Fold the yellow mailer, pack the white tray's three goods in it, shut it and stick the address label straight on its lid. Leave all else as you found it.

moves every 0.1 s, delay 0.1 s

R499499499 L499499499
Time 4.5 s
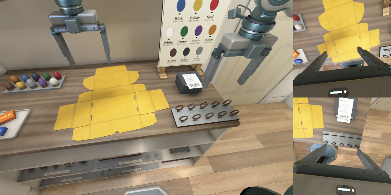C547 R573576337500600500599500511128e648523299 L450568360500600500599500511128e383512308 E493548

E510500
E534501
E561501
E576502
E569502
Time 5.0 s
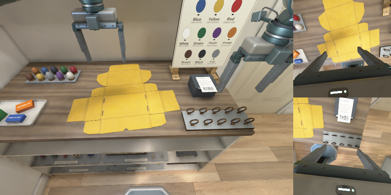C548 R593576321500600500600500492128e659523270 L476568368500600500600500492128e401512330 E504548

hold
hold
hold
hold
hold
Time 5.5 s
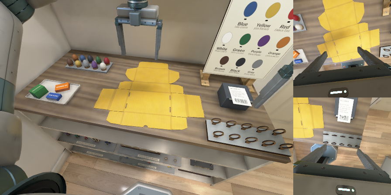C548 R606576306500600500597500477128e663523246 L498568370500600500597500477128e417512344 E513548

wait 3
L499500498
L500500497499498499500
L501500496499496498500
L501500494498494497500
L502500492497493496500
L502501490495491495500e493503499
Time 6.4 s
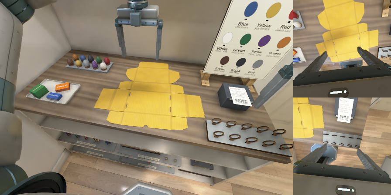C548 R606576306500600500597500477128e663523245 L498568369502600498598497482128e416513344 E513548

L503501488494489494500e492502498
L504501487493487493500e490503498
L505500485492484492500e489505498
L506499483491482492500e487505497
L506498481489480492500e486506497
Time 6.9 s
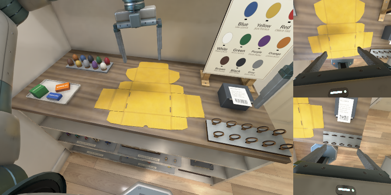C548 R606576306500600500597500477128e663523246 L500569363513599489599487502128e412514343 E513548

L507497480487479491500e485506496
L508495479485477491500
L509493478484475491500
L509491477482473491500
L510488476480472491500e479507493
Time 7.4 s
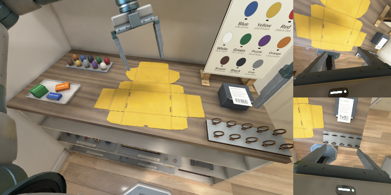C548 R606576306500600500597500477128e663523246 L504567355531592477590480538128e404516341 E513548

L510486476477471492500e478507492
L510482477474469492500e479507492
L510479478472468493500e478509491
L509476479469467493500e476511490
L509473480467467494500e476510489
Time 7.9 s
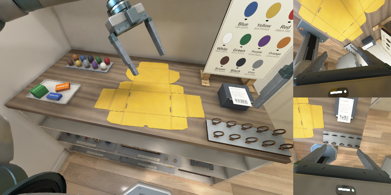C548 R606576306500600500597500477128e663523246 L508560346553577465562494578128e395519337 E513548

L508470482464467494500
L508467485461467495500
L507465489458467495500
L507462492455467495500
L506458497452468495500
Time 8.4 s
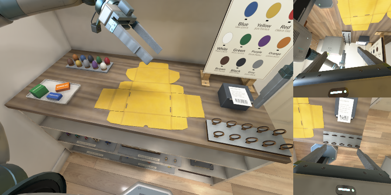C548 R606576306500600500597500477128e663523246 L512547340576551460521540589128e384523332 E513548

L506455501448469494500
L507452507445470493500
L509449514441470492500
L510447523437471491500
L511449532435472489500
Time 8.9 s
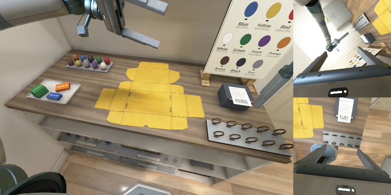C548 R606576306500600500597500477128e663523246 L516527344595515472496593536128e376527326 E513548

L512457540436473488500
L512467546439474489500
L512480548442476490500
L511493548445477492500
L509506546447478494500
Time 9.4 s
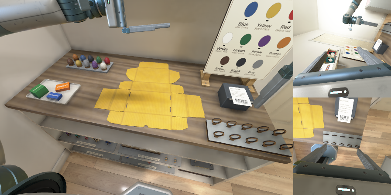C548 R606576307500600500597500477128e663523246 L521515362599491507512587452128e375529326 E513548

L507518543449478496500
L504531538450478498500e511503510
L501543532451478501500e510504510
L497553524452479503500
L494560515453479505500
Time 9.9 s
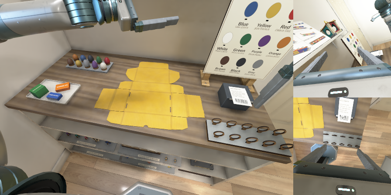C548 R606576306500600500597500477128e663523246 L523527378592506540535535413128e379530330 E513548

L491565506455480506500e511501509
L487568497456480508500e511502509
L483570489458481510500e512503509
L480569480460481513500e511501509
L476567473463482514500e511501508
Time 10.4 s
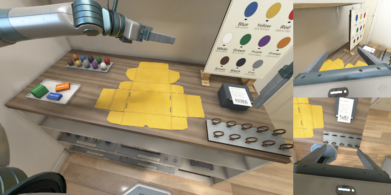C548 R606576306500600500597500477128e663523246 L518555378576545548559486420128e383532333 E513548

L473563467466483516500e510501508
L470558463468484516500e509501507
L468553459470485517500e511502508
L466547457473486518500e511502508
L464540456475487518500e510503507
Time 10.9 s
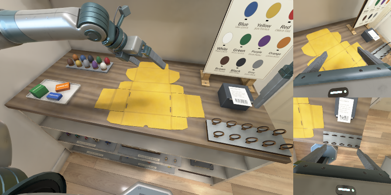C548 R606576306500600500597500477128e663523246 L506580363551579535580471447128e387533335 E513548

L464534456478489518500e510501506
L464529458480490518500e509502506
L465523460483491518500e508500506
L466518463485492517500e508503506
L468514466487493516500e506501505
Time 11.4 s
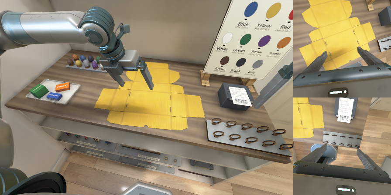C548 R606576306500600500597500477128e663523246 L491592346525595516592481467128e389533337 E513548

L470510470488494514500e506503504
L473507473490495513500e506502504
L476505477492496512500e505502504
L479503480493497510500e505502503
L483502484495498508500
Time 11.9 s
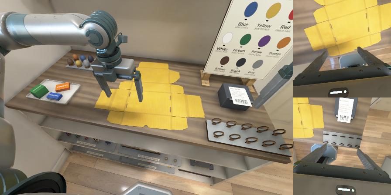C548 R606576306500600500597500477128e663523246 L480595336507600504597495475128e391534339 E513548

L486501487496499506500
L490500491497499505500
hold
L497499497
hold
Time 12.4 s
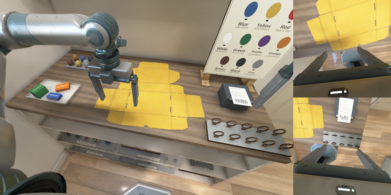C548 R606576306500600500597500477128e663523246 L476595333500600500597500477128e392533339 E513548

hold
hold
hold
L499499499
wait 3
R498500498
R494501498499501502500
R488504496499502504500
R482506495498504507500
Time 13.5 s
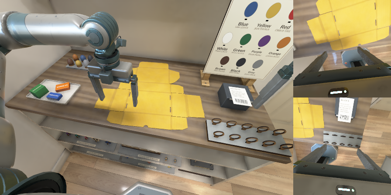C548 R604576306498600499597501476128e663523246 L476595332500600500597500477128e392533339 E513548

R475508494497505509500e499502504
R469509492495507511500e499501505
R463510490493508513500e498500507
R457510488492510515500e499503507 L499499499
R452510485490513517500e499505507
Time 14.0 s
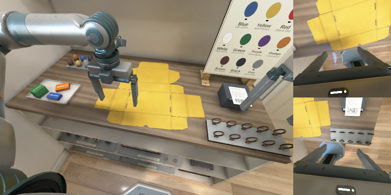C548 R592580303483598493593514466128e663524248 L476595332500600500597500477128e392533339 E513548

R447508483488515519500e498505508
R443505482485518520500e499506508
R439502481482520521500e499507509
R436498481479523522500e499509510
R435494481476525522500e499510510
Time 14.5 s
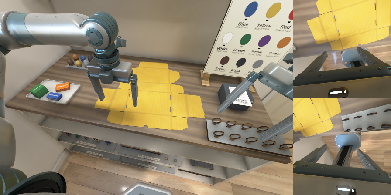C548 R568583296453586481575527439128e662526251 L476595332500600500597500477128e392533339 E513548

R435489484472528522500e499510510
R436484487468531522500e498510510
R438481493464533521500e498511511
R441478499460535520500e498512511
R446477507456537519500e497511511
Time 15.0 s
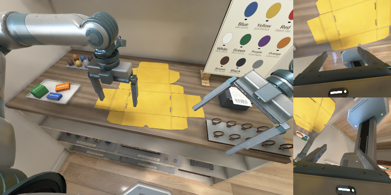C548 R542577292422557476534508406128e662529255 L476595332500600500597500477128e392533339 E513548

R451478517452539518500e498513511
R458480527449540516500e498513511
R466484536446541515500e499514510
R475490545444542514500e496513511
R483496552442542513500e497512511
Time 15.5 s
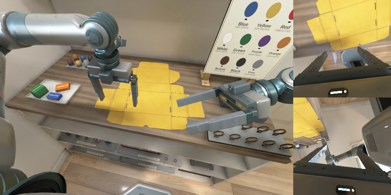C548 R526570303404526498486442419128e660533260 L476595332500600500597500477128e392533339 E513548

R491504558440543512500
R500510561440544512500
R509516561440544512500
R517521560441545513500
R523525556441545513500
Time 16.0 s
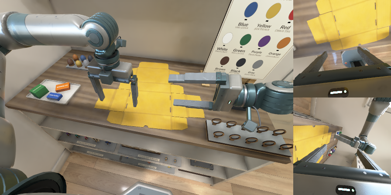C548 R526574328410524536476403505128e659537264 L476596332500600500597500477128e392533339 E513548

R529528550443546514500
R533530543445546514500e496501510
R536530533447546514500e495500510
R537529524450546513500e495497511
R537527513453545512500e494497511
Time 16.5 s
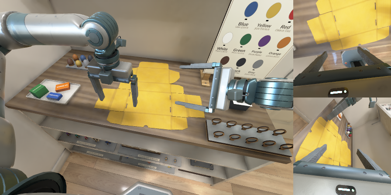C548 R539586345436548560523438575128e657537268 L476595332500600500597500477128e392533339 E513548

R537526504456544511500e493498511
R535523495459543510500e494497510
R533521487461541508500e494497510
R531518479464540506500e494496510
R529514473466538504500e495496509
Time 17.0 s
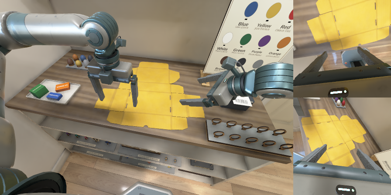C548 R553596343462575554574490566128e655536271 L476595332500600500597500477128e392533339 E513548

R527511469469536503500e493496509
R525508466471534501500e495496508
R523505464473531500500e495497507
R521502463475529498500e495498508
R519499463477526497500e494498508
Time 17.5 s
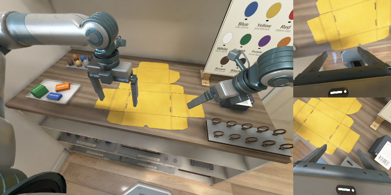C548 R564599330481593532597511523128e654535274 L476595332500600500597500477128e392533339 E513548

R517497464480524496500e494499508
R516495466482521495500e497500506
R514494469484518495500e496499506
R513493472486515495500e497500505
R511493475488513495500e497500505
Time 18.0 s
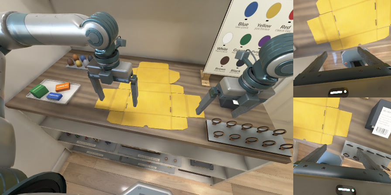C548 R570598316494599511599507490128e652534276 L476595332500600500597500477128e392533339 E513548

R509493479491511495500e498499504
R507494483493509496500e497499504
R506495487494506497500e498501503
R504496491496504498500
R502498494
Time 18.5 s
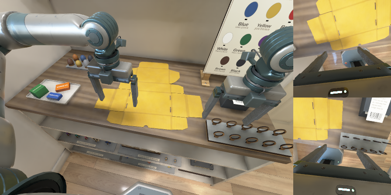C548 R573596310499600501598501478128e652534277 L476595332500600500597500477128e392533339 E513548

hold
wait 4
R500499499
R500498498
hold
hold
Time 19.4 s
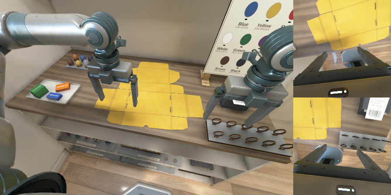C548 R573595309500600500597500477128e652534277 L476595332500600500597500477128e392533339 E513548

hold
R499500502500500500483 L499500502500500500479
R496502517 L495502517500499500500
R493504535500499500461 L489504535500498500464
R490506552500498500500 L484507552500497500500
R489508562500497500460 L481509562501496500475
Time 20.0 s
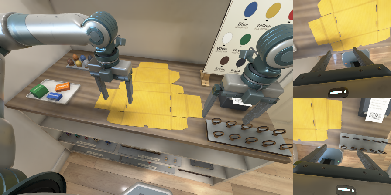C548 R572596316500600500597500478128e648535282 L474596339500600500598500478081e389535338 E513548

R488508566500497500460 L480510566501496500500
R489508568501496500460 L480509567501496500474
R488508568501496500465e466505536 L479509567501496500500
R488508569501496500473e463504536 L479510567501496500478
R488508569e462505535 L480513567501496500500
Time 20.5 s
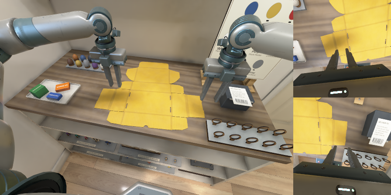C548 R568600343500600499598500483031e636538296 L467600366500600499599499483015e387540336 E513548

R488509568502497500482e460506534 L481518564501496500495
R489512567502497499500 L485532552
R490518564502497499495 L490546538502498501500
R491532552 L495553521
R494545537502498500500 L499550510e505521503
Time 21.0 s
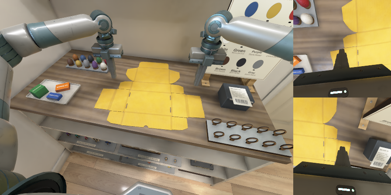C548 R564605370500600499599500487000e620542309 L460613388500600499599500488000e391547339 E513548

R496552520 L500534502
R499548509e492526505
R500533502
hold
R500505499
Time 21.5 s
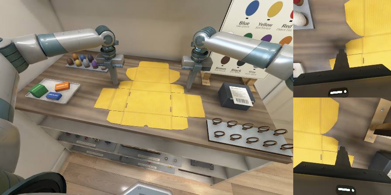C548 R562622378500600500599500488000e616549312 L460622390500600500599500488000e391549339 E513548

hold
L501499499
hold
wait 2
R501498498 L502498499
hold
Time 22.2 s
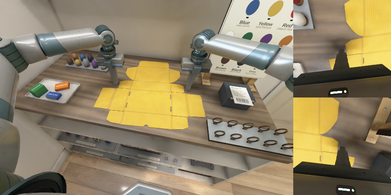C548 R562622378500600500599500488000e616549312 L460622390500600500599500488000e391549339 E513548

hold
R501499499
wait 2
R499503499 L501503499
R498508500 L502508499
R497511500 L503512499
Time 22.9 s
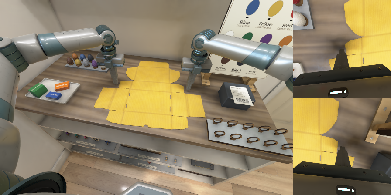C548 R562623378500600500599500488000e616550312 L460623390500600500599500488000e392550339 E513548

R496512500 L504512500
R495508500 L506508499
R493504500 L507503499
L508503498
R495501500 L507501498500500499500
